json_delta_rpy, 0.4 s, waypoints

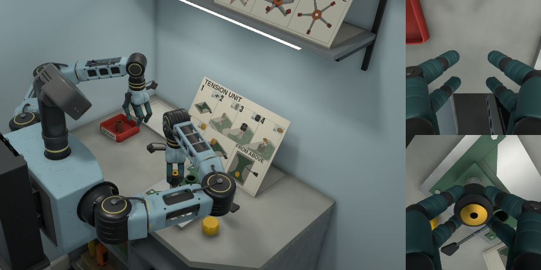R 427 -33 911, 0 0 -100, 61 79 0, 20, tips 20 -17 130, 19 19 130, -19 19 130, -19 -18 130. L 487 262 957, 0 0 -100, 6 -100 0, 32, tips 19 24 131, 19 -24 131, -19 -24 131, -19 25 131. Base. Camera -365 -979 1954, 57 59 -58, 75 -66 6

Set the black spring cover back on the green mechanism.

{"right": {"position": {"x": 0.1, "y": 0.1, "z": -25.5}, "rotation": {"roll": 0.0, "pitch": 0.1, "yaw": 0.0}, "grip": 0.04, "thumb": {"thumb_x": -3.3, "thumb_y": 24.7, "thumb_z": -11.5}, "index": {"index_x": 9.0, "index_y": -38.0, "index_z": -25.0}, "middle": {"middle_x": 8.0, "middle_y": -39.0, "middle_z": -26.0}, "ring": {"ring_x": 9.0, "ring_y": 37.0, "ring_z": -23.0}}, "left": {"thumb": {"thumb_x": -0.2, "thumb_y": 0.8, "thumb_z": 0.1}, "index": {"index_x": 0.0, "index_y": -0.7, "index_z": 0.0}, "middle": {"middle_x": 0.0, "middle_y": -0.1, "middle_z": 0.0}, "ring": {"ring_x": 0.0, "ring_y": 0.3, "ring_z": 0.1}}, "base": {"forward": 0.1, "left": -0.1, "turn_left": 0.0}}
